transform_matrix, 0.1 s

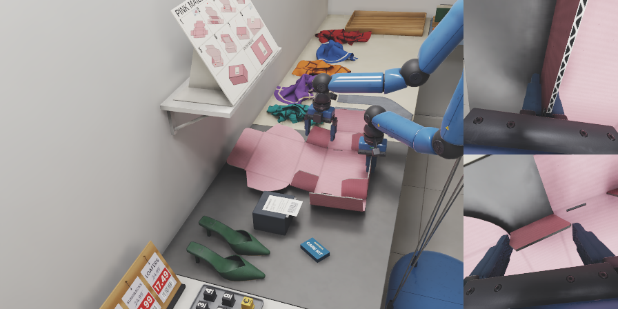R 574 -153 73, 3 0 -100, -99 13 -3, 94. L 360 -46 21, 0 -1 -100, 100 6 0, 6. Base. Camera 227 1423 1076, 35 -75 -56, -93 -37 -9
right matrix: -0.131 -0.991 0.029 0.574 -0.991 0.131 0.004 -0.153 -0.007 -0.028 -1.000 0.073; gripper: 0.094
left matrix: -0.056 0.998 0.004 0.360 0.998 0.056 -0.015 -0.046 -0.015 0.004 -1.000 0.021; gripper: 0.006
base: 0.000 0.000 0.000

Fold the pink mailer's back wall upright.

right matrix: -0.128 -0.992 0.004 0.550 -0.992 0.128 0.004 -0.156 -0.005 -0.003 -1.000 0.087
left matrix: -0.055 0.998 0.000 0.361 0.998 0.055 -0.002 -0.044 -0.002 0.000 -1.000 0.003; gripper: 0.000
